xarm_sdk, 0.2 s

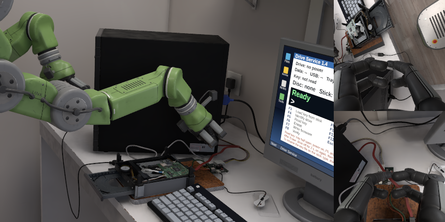R 724 -104 839, 67 -4 -75, -6 -100 0, 0, tips 0 -1 147, 18 12 109, -18 11 109, -18 -11 108. L 365 88 906, 30 -34 -89, -80 41 -43, 0, tips 0 0 147, 18 -11 108, -18 -11 108, -18 11 108. Camera -30 -1055 1304, 50 81 -30, 86 -50 7
right.set_servo_cartesian([724.4, -103.6, 838.6, 180.0, -41.8, -3.3])
right.set_gripper_position(0)
right.move_thumb(0.1, -1.0, 146.7)
right.move_index(18.4, 12.3, 109.2)
right.move_middle(-18.4, 11.2, 108.5)
right.move_ring(-18.4, -11.1, 108.4)
left.set_servo_cartesian([364.9, 88.0, 906.0, -154.2, -8.6, -121.5])
left.set_gripper_position(0)
left.move_thumb(-0.2, 0.3, 147.0)
left.move_index(18.4, -11.5, 108.2)
left.move_middle(-18.4, -10.7, 108.4)
left.move_ring(-18.4, 11.2, 108.4)

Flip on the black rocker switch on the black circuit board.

right.set_servo_cartesian([741.9, -99.7, 814.6, 179.9, -41.3, -3.7])
right.move_thumb(0.0, 0.0, 146.5)
right.move_index(18.4, 11.3, 108.3)
right.move_middle(-18.4, 10.5, 109.3)
right.move_ring(-18.4, -11.3, 108.3)
left.set_servo_cartesian([365.2, 88.1, 905.8, -154.2, -8.6, -121.5])
left.move_thumb(-0.3, 0.3, 147.0)
left.move_index(18.4, -11.8, 108.6)
left.move_middle(-18.4, -11.0, 109.0)
left.move_ring(-18.4, 10.9, 108.8)
